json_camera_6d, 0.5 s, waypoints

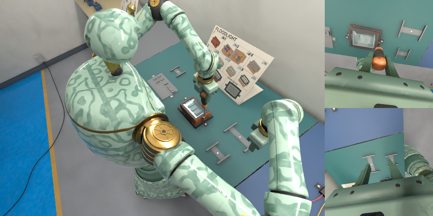R 351 133 604, 18 56 81, -84 51 -17, 48. L 198 -49 768, 19 57 80, 47 66 -58, 33. Base. Camera 855, -18 -57 -81
{"right": {"position": [0.351, 0.133, 0.604], "rotation": [0.509, 0.652, -0.562, -0.843, 0.511, -0.169], "gripper": 0.048}, "left": {"position": [0.198, -0.049, 0.768], "rotation": [0.860, -0.490, 0.142, 0.473, 0.663, -0.581], "gripper": 0.033}, "base": [0.000, 0.000, 0.000]}

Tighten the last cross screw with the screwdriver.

{"right": {"position": [0.351, 0.133, 0.604], "rotation": [0.508, 0.652, -0.563, -0.843, 0.511, -0.169], "gripper": 0.048}, "left": {"position": [0.199, -0.047, 0.768], "rotation": [0.940, 0.140, -0.310, -0.288, 0.813, -0.506], "gripper": 0.023}, "base": [0.000, 0.000, 0.000]}
